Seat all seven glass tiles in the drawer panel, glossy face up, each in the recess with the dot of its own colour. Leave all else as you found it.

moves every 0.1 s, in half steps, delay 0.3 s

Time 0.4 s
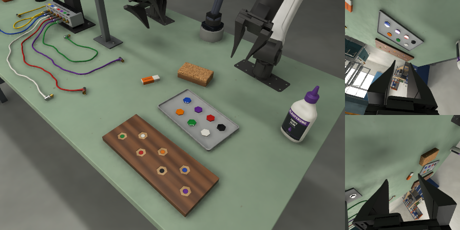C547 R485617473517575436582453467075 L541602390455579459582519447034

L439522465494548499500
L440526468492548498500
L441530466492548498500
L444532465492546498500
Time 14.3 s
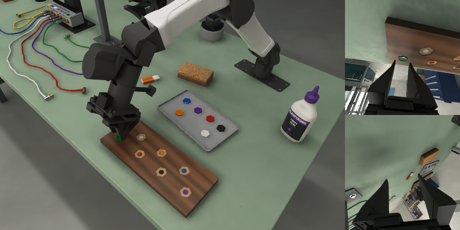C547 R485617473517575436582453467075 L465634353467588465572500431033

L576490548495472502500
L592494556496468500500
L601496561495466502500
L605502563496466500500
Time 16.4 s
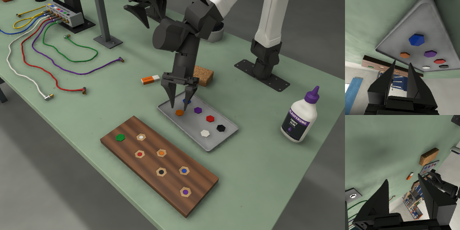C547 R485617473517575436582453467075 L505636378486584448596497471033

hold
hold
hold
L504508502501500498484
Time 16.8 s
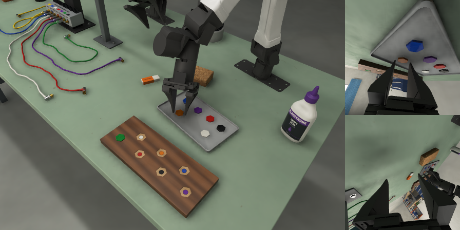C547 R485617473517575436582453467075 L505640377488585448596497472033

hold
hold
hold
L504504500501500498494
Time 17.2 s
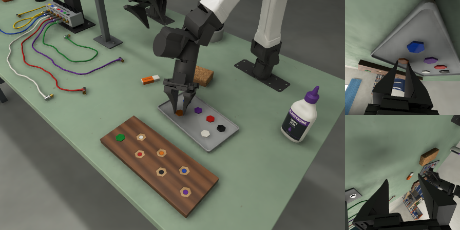C547 R485617473517575436582453467075 L505640377488585448596497471022

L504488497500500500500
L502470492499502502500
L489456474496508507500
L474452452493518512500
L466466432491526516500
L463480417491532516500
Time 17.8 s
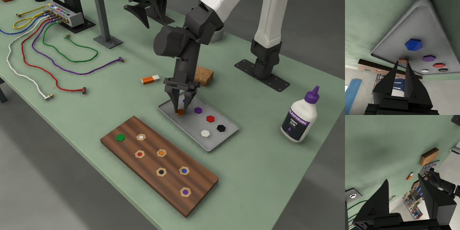C547 R485617473517575436582453467075 L506638376488585449596496471021

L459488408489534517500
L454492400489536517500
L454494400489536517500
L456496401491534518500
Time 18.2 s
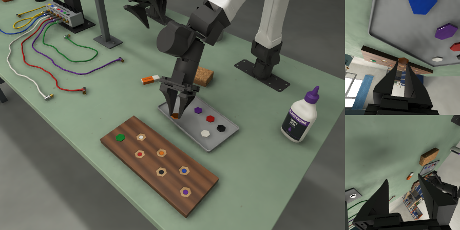C547 R485617473517575436582453467075 L501633365473581448590503457021

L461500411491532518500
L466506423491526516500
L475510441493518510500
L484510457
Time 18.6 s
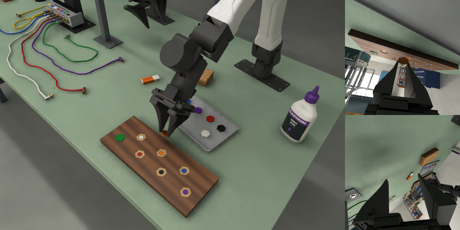C547 R485617473517575436582453467075 L493632349455575451579508439021

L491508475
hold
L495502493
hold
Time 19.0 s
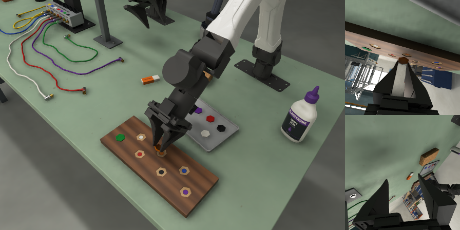C547 R485617473517575436582453467075 L489634340446571454572510431021

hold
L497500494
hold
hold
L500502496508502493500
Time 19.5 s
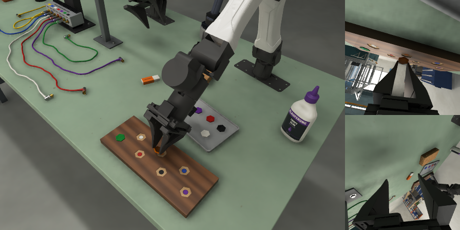C547 R485617473517575436582453467075 L489635339446570454572510431021

L503506495517502486500
L503506495522502480500
L504506497524504481500
L503504499517504486500
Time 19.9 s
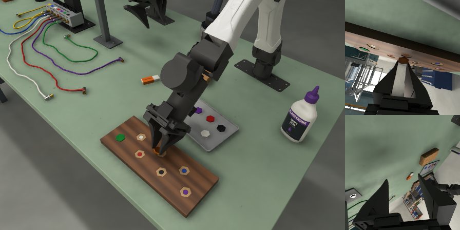C547 R485617473517575436582453467075 L489635339448573456572510431021

L504508502
L507518504505500496500
L512526502506498494500
L516520500
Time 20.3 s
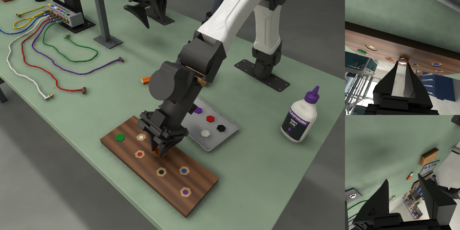C547 R485617473517575436582453467075 L490636339455582465572510431021

L519510494501498494500
L524514497501498489500
L529520502502498483500
L531522510507498474500
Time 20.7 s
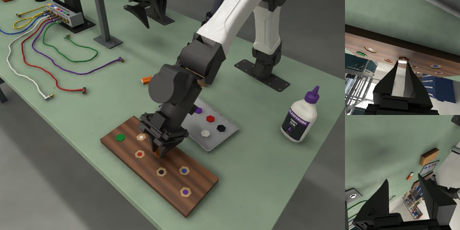C547 R485617473517575436582453467075 L490637339455583466572510431021

L531522519510498469500
L527524521513500468500
L523522521511500472500
L516520517
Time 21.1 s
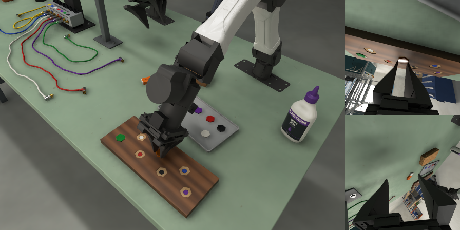C547 R485617473517575436582453467075 L491637340461586467572506431021

L513518514
L511518513506502489500
hold
hold
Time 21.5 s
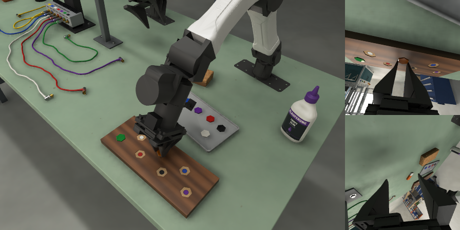C547 R485617473517575436582453467075 L491637340468589468573502431021

L511520513506500492512
hold
hold
hold
L509514512
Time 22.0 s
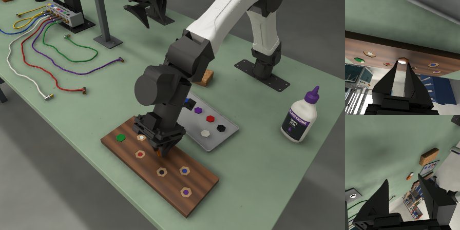C547 R485617473517575436582453467075 L491637340469589468573501431033

L502492505502500496500
L493470501497500501500
L501468503496490503500
L515474510495480502500
L531478519493468501500
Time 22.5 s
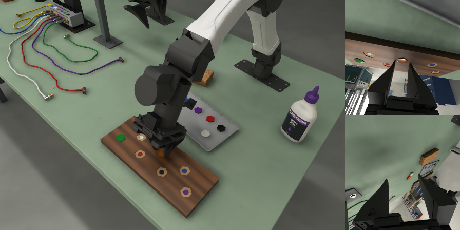C547 R485617473517575436582453467075 L492637341469590469573501431033

L540482524492462502500
L544486524492458502500
L546490525493458501500
L547496527492456498500
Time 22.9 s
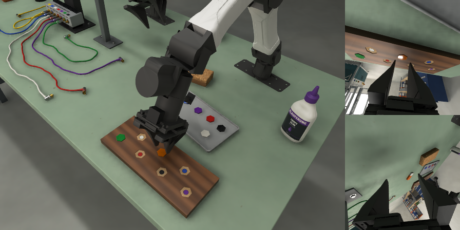C547 R485617473517575436582453467075 L494633342472589464579500439033

L547500530492456498500
L550502529491458500500
L551502527491458500500
L553502528493458501500
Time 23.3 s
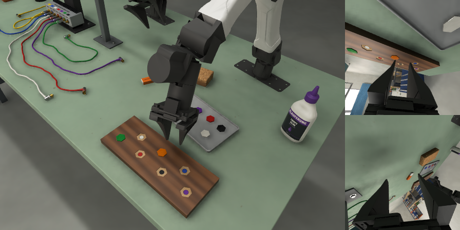C547 R485617473517575436582453467075 L501631346482587454592498460033

L550502529494456499500
L551504532494456499500
L550506529492458498500
L549506527492462498500
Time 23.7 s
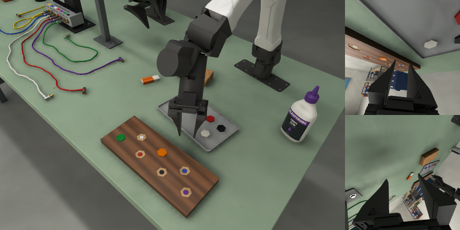C547 R485617473517575436582453467075 L510632351495585447599496485033

L543506521494466499500
L534508514496476500500
L526510507496484503500
L515508506
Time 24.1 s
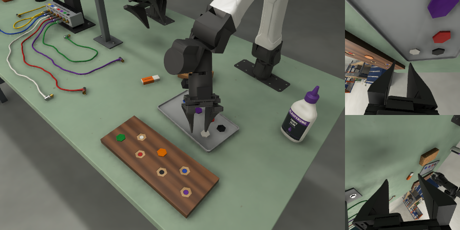C547 R485617473517575436582453467075 L518633356509583444599495509033

L511506501
L505502498
hold
L502498496
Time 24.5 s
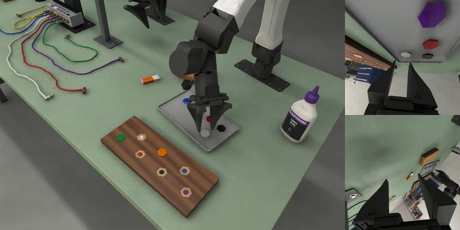C547 R485617473517575436582453467075 L522635357515582444598496521033

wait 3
L505514498499500497500
L507526499500500496500
L509532500503500495500
L508528502
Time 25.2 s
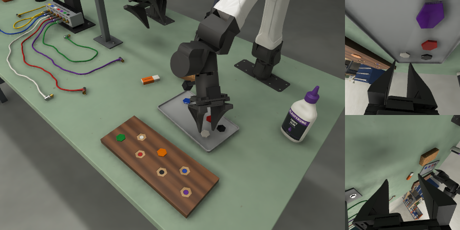C547 R485617473517575436582453467075 L523636357515582444598496521033

L504518502
L503510499
hold
hold
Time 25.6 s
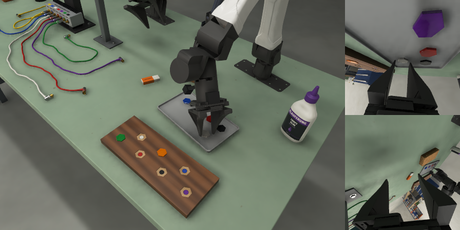C547 R485617473517575436582453467075 L523640358517582445598494521033

L496500503499502502500
L493494505
L495500504501500503500
L500508504502500501500
L500508504
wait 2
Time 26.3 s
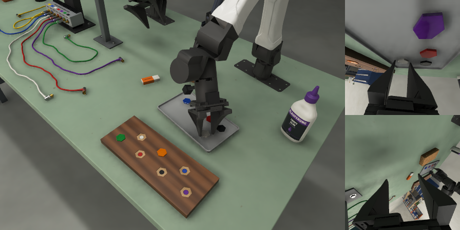C547 R485617473517575436582453467075 L523640358516582445598495521033

L501508503503500499484
hold
L499508506
hold
L498496504502500501500
L495478502500502500494
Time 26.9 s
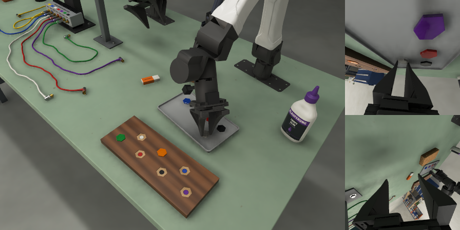C547 R485617473517575436582453467075 L523640358516582445598495521022

L483464498498508504500
L468458492494518506500
L452466488494528508500
L441480487494536508500
L432486486494542508500
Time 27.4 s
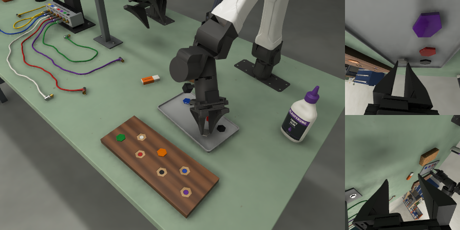C547 R485617473517575436582453467075 L522638358515582445598495519021

L425488487493544510500
L423492488493544510500
L422496490493544510500
L423500491491544509500
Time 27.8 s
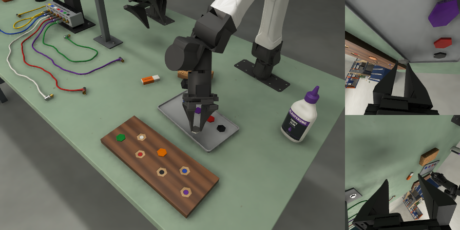C547 R485617473517575436582453467075 L514634356501581441600499500021

L423502491491544509500
L422500492493544510500
L421498494493544510500
L421496494493544510500
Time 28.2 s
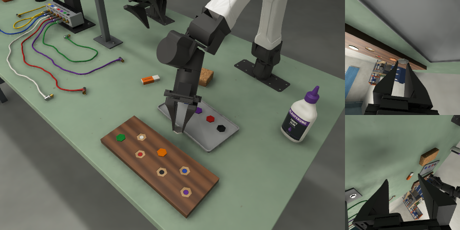C547 R485617473517575436582453467075 L501633354481577440597504475021

L422498492493544510500
L427500492493542510500
L433502494493538510500
L444502495494528506500
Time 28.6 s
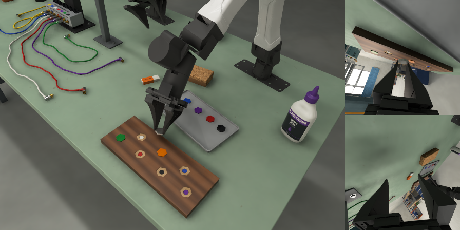C547 R485617473517575436582453467075 L489633353462574444587507451021

L455504494
L467504494
L480504496498502504500
L489504499
